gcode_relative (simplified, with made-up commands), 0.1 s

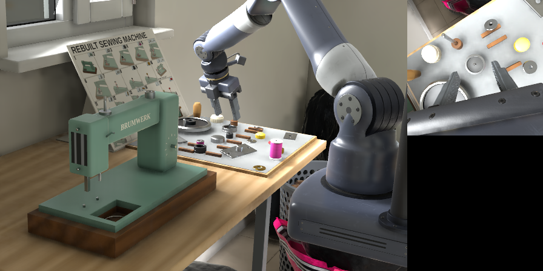R 535 -345 67, -10 -39 -91, -97 24 0, 58. Base. Camera -222 1313 558, 43 -85 -29, -89 -46 4

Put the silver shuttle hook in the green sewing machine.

G91 G1 X0.2 Y-0.6 Z-0.4 A0.2 B0.3 C-0.5 S58.5
